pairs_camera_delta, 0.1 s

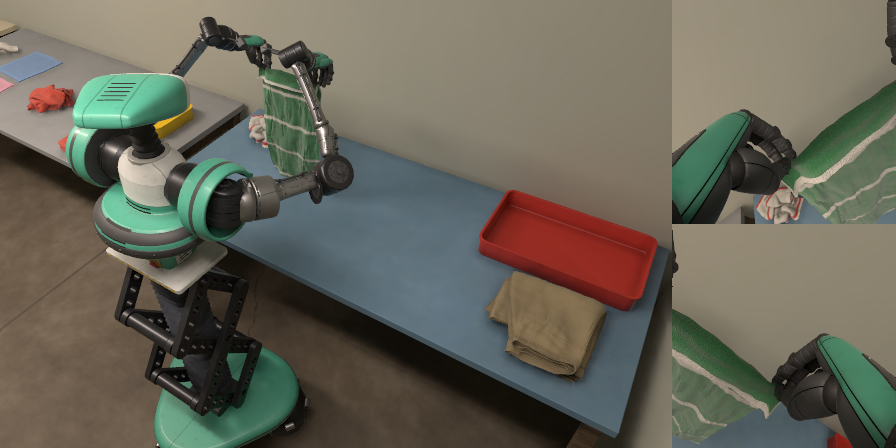R -62 -425 1605, 9 52 85, 43 -79 44, 0, tips 14 45 122, 22 56 126, 4 52 125, -12 47 122, -27 49 109. L -228 -495 1688, 25 60 76, -63 70 -34, 0, tips 14 -50 120, 24 -57 126, 4 -60 127, -13 -50 122, -27 -52 109. Base. Camera 1296, -3 -73 -68

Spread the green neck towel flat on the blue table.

R: position x=+1 y=+0 z=+0 rotation rx=+0.0 ry=+0.1 rz=+0.0 thumb thumb_x=+6 thumb_y=+34 thumb_z=-22 index index_x=-3 index_y=-27 index_z=-13 middle middle_x=+1 middle_y=-12 middle_z=-6 ring ring_x=+0 ring_y=+1 ring_z=+0 little little_x=+0 little_y=+0 little_z=+0 | L: position x=+0 y=-1 z=+0 rotation rx=+0.1 ry=+0.0 rz=+0.0 thumb thumb_x=+7 thumb_y=-29 thumb_z=-18 index index_x=-4 index_y=+23 index_z=-11 middle middle_x=+1 middle_y=+17 middle_z=-8 ring ring_x=+0 ring_y=-1 ring_z=+0 | base forward=+0 left=+0 turn_left=+0.0
